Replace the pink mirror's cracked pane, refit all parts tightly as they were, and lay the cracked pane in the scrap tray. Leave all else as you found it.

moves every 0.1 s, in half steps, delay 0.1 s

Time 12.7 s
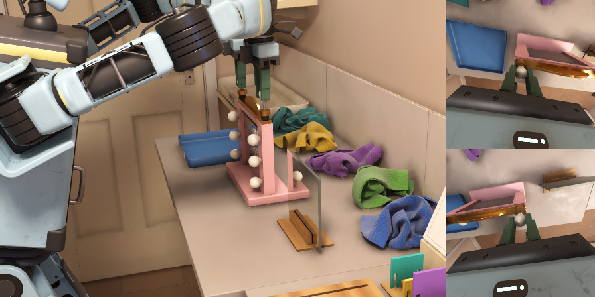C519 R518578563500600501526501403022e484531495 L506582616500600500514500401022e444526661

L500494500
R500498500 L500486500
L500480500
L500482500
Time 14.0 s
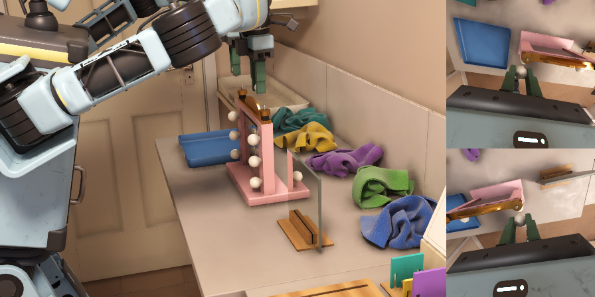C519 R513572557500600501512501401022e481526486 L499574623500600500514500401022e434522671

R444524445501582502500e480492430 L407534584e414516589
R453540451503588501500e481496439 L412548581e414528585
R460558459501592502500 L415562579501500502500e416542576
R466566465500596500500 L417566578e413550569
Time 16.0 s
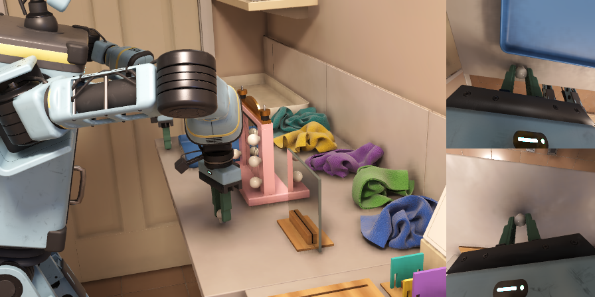C519 R490639536500600501450499587022e483546470 L445641672500600500514500401022e382559705

hold
hold
R500502500500500500520 L498508501500500500520
hold
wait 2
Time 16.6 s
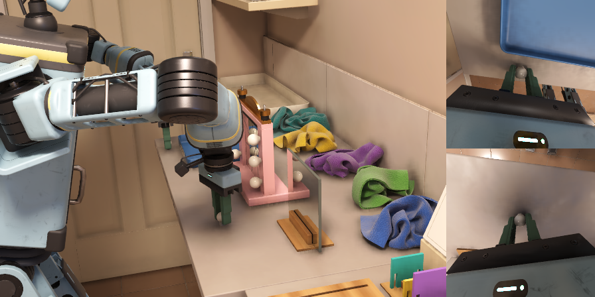C519 R490640536500600501450499587022e483548469 L445641672500600500514500401022e382559705

hold
hold
hold
R500498500
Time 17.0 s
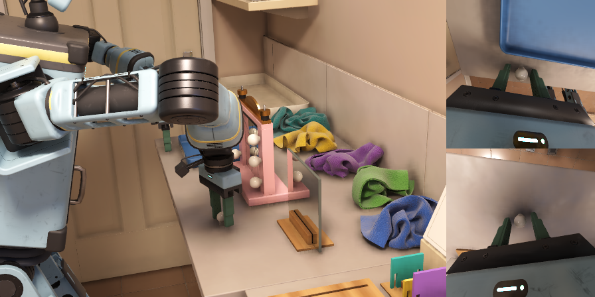C519 R490641536500600501450499587042e483548469 L445642672500600500514500401042e382560705

R500482500 L502478499
R500450500 L502440499
R501418502500516500500 L507408493500502500500
R505398504500546500500 L517386482500506500500
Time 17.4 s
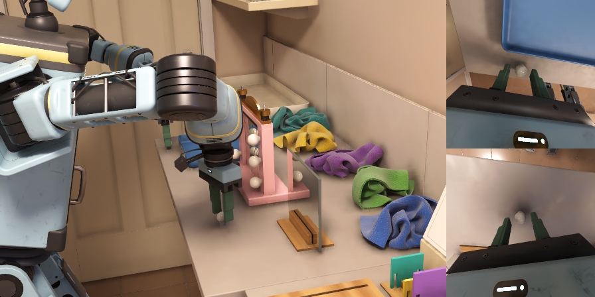C519 R491633536500600501451499587042e481543467 L446633672500600500514500401042e379558705

R511392510500568500500e481438496 L534386467499510503500
R516390514500580500500 L553394453499512503500
R522390519500588500503 L568406439500514500500
R527392524501590502500 L574416430500516500500
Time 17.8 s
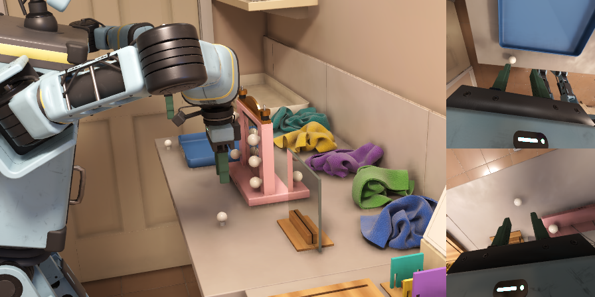C519 R493609538500600501502499600042e477530467 L455609664499600500506500400042e392549703

R529392527501592502500e485440528 L579422427500516500503
R531396530500594500500e481438538 L579424427500516500500
R539400539499594498500e488446552 L579422427500516500500
R550414549500590500500e494456565 L579424427500516500500
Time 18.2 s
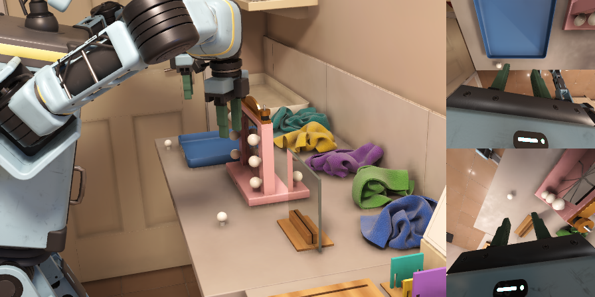C519 R499588544500600502560499580045e474520472 L470594650499600501495500400045e410539697

R560438559500584500500 L584430426499514498500
R567472566500574500500 L584440424499514498500
R561496563500556500500 L588456421500514500500
R546508547502534499500 L590476418500514500500
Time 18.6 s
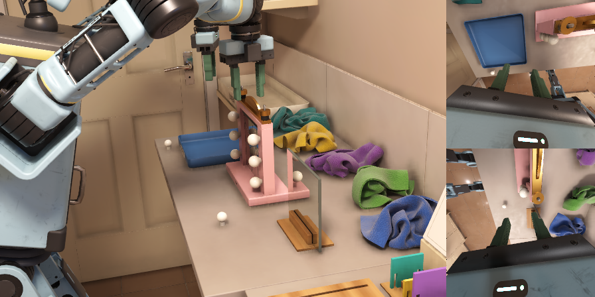C519 R513574558499600501597501524045e475514494 L490577631499600500482500402045e434529676

R528512525501516497500 L578496428499510498500
R513508509 L556508446
L533512470499502498500
hold
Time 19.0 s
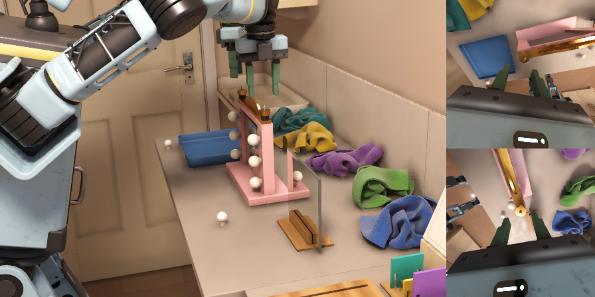C519 R518576563500600501599500512045e476516499 L505576617499600500476500403045e444529664

R498500501500500500500 L503504501
hold
hold
hold
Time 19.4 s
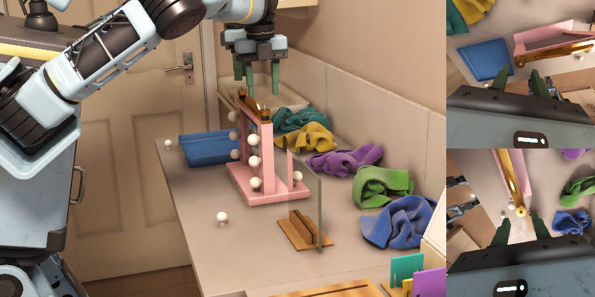C519 R518576563500600501599500512045e476516499 L506577616500600500476499403045e445530662

hold
R499500498
hold
hold
hold
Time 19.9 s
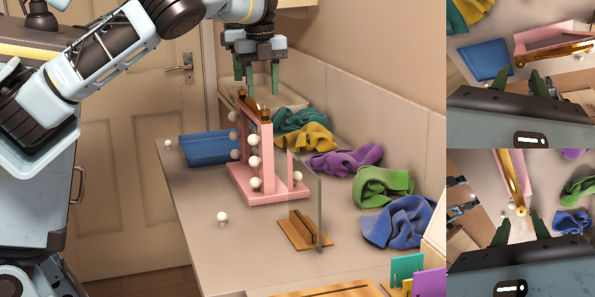C519 R518576563500600501599500512045e476516498 L506577616500600500476499403045e445530662

R501524502 L500522500e499502503
R502548503 L500546500
R501552502 L503550501
R501538502 L503538501
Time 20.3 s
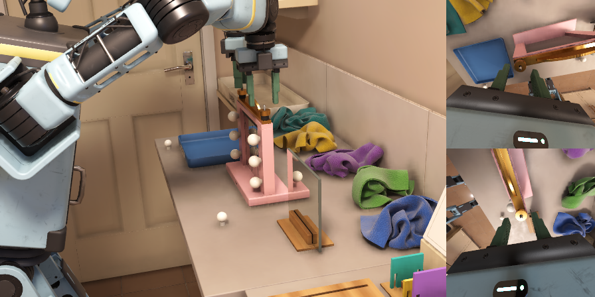C519 R518583563500600501599500512045e478519498 L506584616499600500476500403045e446533663

R501520502 L500520500
hold
R498500501
hold
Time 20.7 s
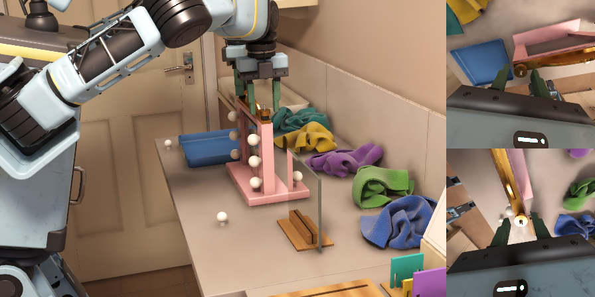C519 R518586563500600501599500512045e479520498 L506587616500600500476500403045e446534664

hold
hold
R500500500500500500460 L500500500500500500460
R500500500500500500460 L500500500500500500460
R500500500500500500461 L500500500500500500460
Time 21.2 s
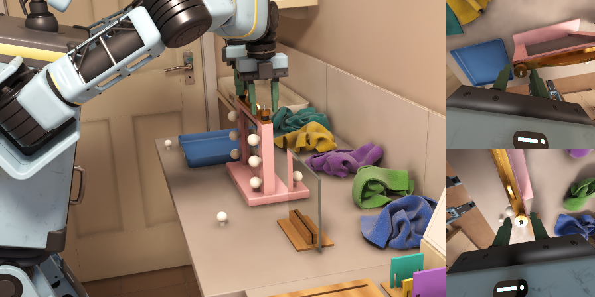C519 R518586564500600501599500512026e479520499 L506587616500600500476499403026e446534664

hold
hold
hold
R497500499500474500500 L499500498500474500500
R498500501500426500500 L499500498500426500500
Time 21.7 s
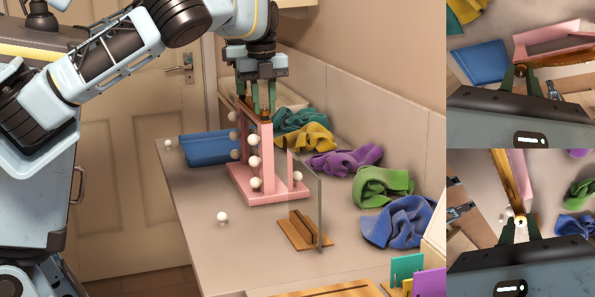C519 R518586564500600501599500514025e479520499 L506587616500600500478499402025e446534664

R498500501498394501500 L500500500500392500500e497480492
R498500501498384501500 L500500500500382500500
R498500501499384503500e509520492 L500500500500384500500
R499500503499382503500 L500500500498382501500
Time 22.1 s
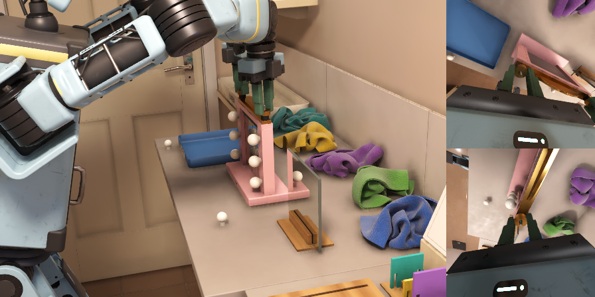C519 R518586563500600501560499580025e481524497 L506587616500600500554500416025e445531663

R499500503498384501500 L500500500498382501500
R500500504500384500500 L500500500498384501500e494476490
R500500504498384501500 L498500501498384501500
R500500504498384501500 L498500501500384500500
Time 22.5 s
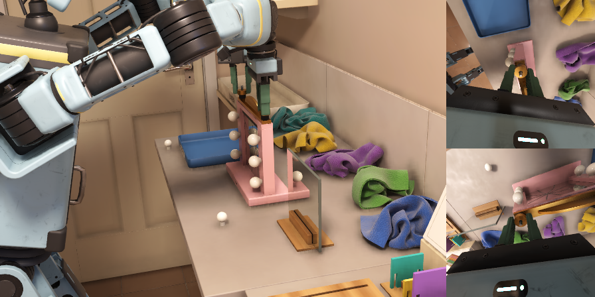C519 R518586563500600501477499597025e483528495 L507587616500600500599500489025e444526661

R500500507500384500500e505514497 L498500501500382500500
R500500507500384500500 L498500501498382501500e493476488
R500500507500384500500 L498500501498382501500
R498500508501382502500 L497500499498382501500
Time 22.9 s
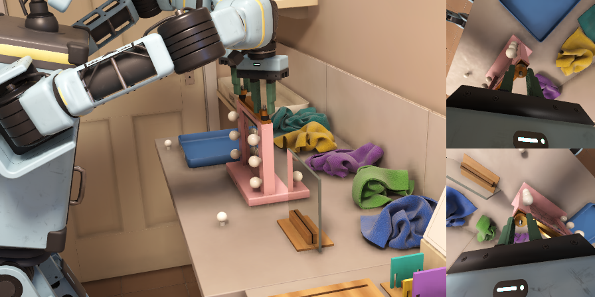C519 R519586562500600500406500535025e484532494 L507587616500600500563500578025e443521658

R498500508501382502500 L497500499498382501500
R496500509501382502500e503512501 L497500499498382501500e492472479
R496500509501384502500e503510501 L497500499498384501500
R495500510501384502500e505512504 L497500499498384501500
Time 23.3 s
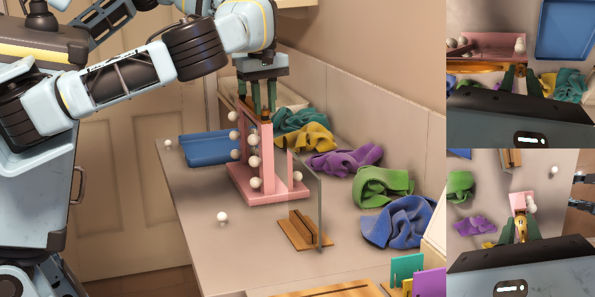C519 R519586562500600500409500459025e485535494 L507587616500600500490500599025e442517655

R495500510501382502500 L497500499498382501500
R494500509499382503500 L497500499497382499500
R494500509499384503500 L496500498499384498500
R494500509499384503500 L499500498499382498500e494472461
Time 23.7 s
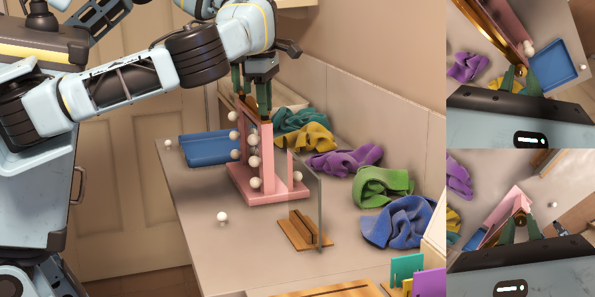C519 R519586563501600501484501401025e486539494 L507587617500600500411499545025e440510648

R493500507499382503500 L499500498498382501500
R493500507499382503500 L499500498497384499500
R493500507499410503500 L499500498499410498500
R494500506499456503500e500496507 L499500498500456500500
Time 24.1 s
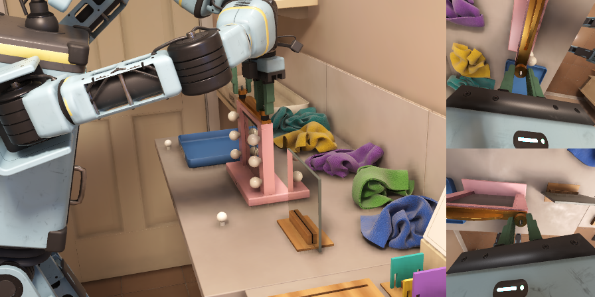C519 R519586563500600501555501417025e487541494 L506587617499600500404499471025e439506642

Re498494504
hold
hold
R494500506500500500511 L499500498500500500511
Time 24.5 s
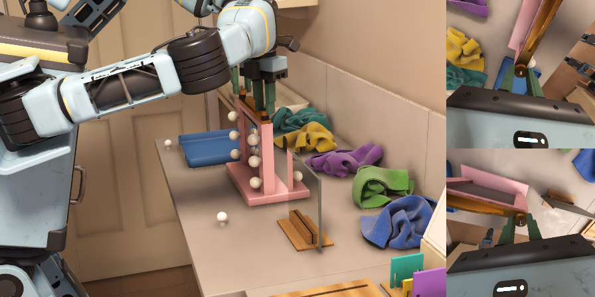C519 R519586563500600501564501423025e487541494 L506587617499600500408499461024e438505640

hold
hold
hold
R500500500500528500500 L502500499500528500500e506518529
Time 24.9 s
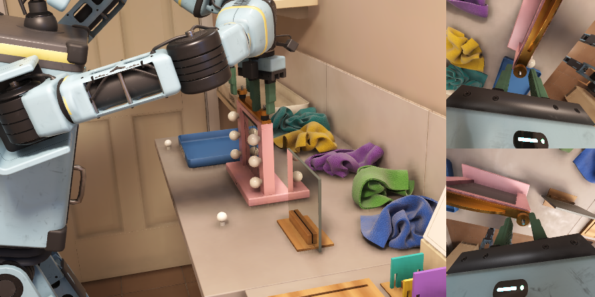C519 R518586564500600501564501423036e487541494 L506587616499600500408499461035e438505640

R502500499500574500500 L501502497500572500500e514548571
R500502500502604499500 L498502501500600500500e521574591
R499500503502614499500 L500498504499608498500e514566571
R500500500501616502500 L502500503500610500500
